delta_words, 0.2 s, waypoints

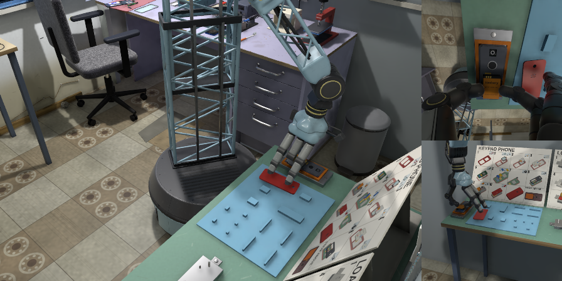R 273 761 897, -12 99 3, -63 -6 -77, 26, tips 0 -26 158, 30 110 168, 0 23 160, -30 110 168. Camera 798, 0 61 79, 100 0 0

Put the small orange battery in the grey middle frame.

R down 1 near 1 close 15t500502499i500501499m500498498r500500500
